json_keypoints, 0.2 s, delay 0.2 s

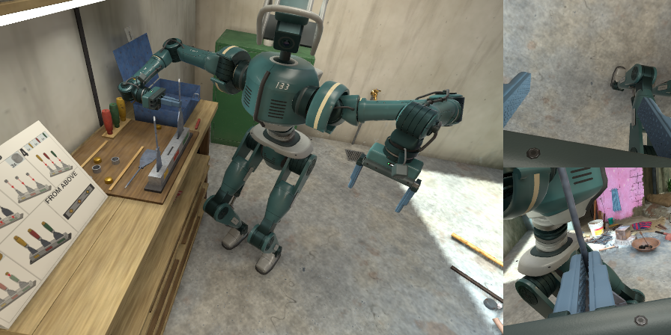R 242 -314 962, -43 90 -3, 90 43 0, 6. L 310 471 1043, 0 0 -100, 0 -100 0, 110. Base. Camera 937 474 1481, -68 -40 -61, -59 80 13
{"right": {"points": [293.2, -422.9, 964.9, 230.4, -319.9, 961.7, 253.5, -309.0, 961.7]}, "left": {"points": [310.2, 470.7, 1163.4, 310.2, 405.7, 1043.5, 310.3, 535.7, 1043.4]}, "base": [0.0, 0.0, 0.000]}

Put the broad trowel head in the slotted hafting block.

{"right": {"points": [293.2, -423.1, 934.1, 232.8, -318.9, 930.9, 251.2, -310.3, 930.9]}, "left": {"points": [310.0, 470.8, 1163.5, 310.1, 405.7, 1043.5, 310.2, 535.7, 1043.4]}, "base": [-0.1, 0.0, 0.000]}
